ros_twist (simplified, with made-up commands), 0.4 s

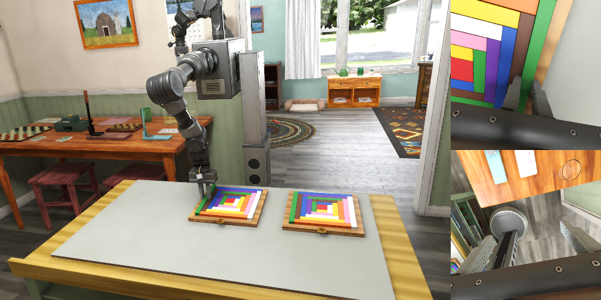R 414 -349 517, 0 0 -100, 0 -100 0, 110. L 12 508 55, 0 -4 -100, 100 0 0, 18. Base. Camera -449 1636 711, 28 -89 -35, -96 -27 -8

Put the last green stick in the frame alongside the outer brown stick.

right_twist: {linear: {x: 0.000, y: 0.000, z: 0.000}, angular: {x: 0.00, y: 0.00, z: 0.00}}
right_gripper: {position: 0.110}
left_twist: {linear: {x: 0.000, y: -0.003, z: -0.007}, angular: {x: 0.09, y: -0.01, z: 0.00}}
left_gripper: {position: 0.008}
cmd_vel: {linear: {x: 0.000, y: 0.000}, angular: {z: 0.000}}
